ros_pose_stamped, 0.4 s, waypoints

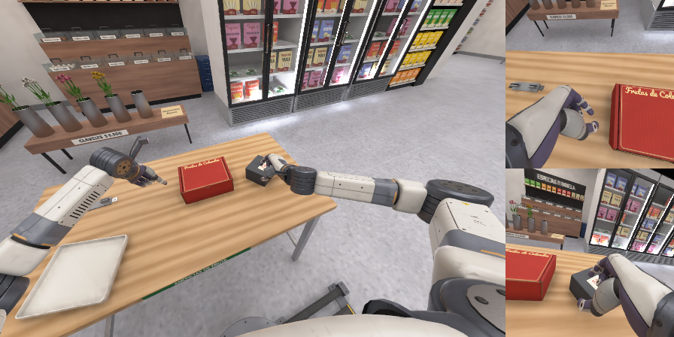R 596 -163 146, 41 40 -82, 91 -19 36, 32, tips 15 14 124, 15 80 126, 6 43 74, -10 40 66, -21 39 60. L 650 237 122, 4 -50 -86, -75 -59 31, 5, tips 15 -32 125, 16 -61 126, 6 -44 74, -10 -40 66, -21 -39 59. Base. Head -13 44. Camera 130 -18 628, 70 -16 -69, -22 -98 0
right_pose: {position: {x: 0.5959, y: -0.1634, z: 0.1459}, orientation: {x: -0.712, y: -0.636, z: -0.297, w: 0.013}}
right_gripper: {position: 0.0325}
right_thumb: {thumb_x: 0.0151, thumb_y: 0.0140, thumb_z: 0.1245}
right_index: {index_x: 0.0153, index_y: 0.0797, index_z: 0.1258}
right_middle: {middle_x: 0.0064, middle_y: 0.0434, middle_z: 0.0744}
right_ring: {ring_x: -0.0098, ring_y: 0.0402, ring_z: 0.0658}
right_little: {little_x: -0.0214, little_y: 0.0389, little_z: 0.0595}
left_pose: {position: {x: 0.6504, y: 0.2368, z: 0.1224}, orientation: {x: 0.882, y: -0.391, z: 0.127, w: 0.229}}
left_gripper: {position: 0.0054}
left_thumb: {thumb_x: 0.0151, thumb_y: -0.0323, thumb_z: 0.1246}
left_index: {index_x: 0.0156, index_y: -0.0614, index_z: 0.1257}
left_middle: {middle_x: 0.0061, middle_y: -0.0440, middle_z: 0.0744}
left_ring: {ring_x: -0.0098, ring_y: -0.0404, ring_z: 0.0660}
left_little: {little_x: -0.0212, little_y: -0.0392, little_z: 0.0593}
base: {forward: 0.0000, left: 0.0000, turn_left: 0.000}
head: {pan: -0.222, tilt: 0.767}

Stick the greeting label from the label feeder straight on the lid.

right_pose: {position: {x: 0.6060, y: -0.2411, z: 0.1515}, orientation: {x: -0.539, y: -0.765, z: -0.345, w: -0.079}}
right_gripper: {position: 0.0322}
right_thumb: {thumb_x: 0.0152, thumb_y: 0.0139, thumb_z: 0.1244}
right_middle: {middle_x: 0.0063, middle_y: 0.0435, middle_z: 0.0740}
right_ring: {ring_x: -0.0099, ring_y: 0.0402, ring_z: 0.0655}
right_little: {little_x: -0.0212, little_y: 0.0389, little_z: 0.0596}
left_pose: {position: {x: 0.6508, y: 0.2805, z: 0.1190}, orientation: {x: 0.884, y: -0.386, z: 0.128, w: 0.229}}
left_gripper: {position: 0.0057}
left_thumb: {thumb_x: 0.0147, thumb_y: -0.0317, thumb_z: 0.1250}
left_index: {index_x: 0.0156, index_y: -0.0613, index_z: 0.1257}
left_middle: {middle_x: 0.0061, middle_y: -0.0440, middle_z: 0.0743}
left_ring: {ring_x: -0.0098, ring_y: -0.0404, ring_z: 0.0662}
left_little: {little_x: -0.0210, little_y: -0.0392, little_z: 0.0593}
head: {pan: -0.219, tilt: 0.767}
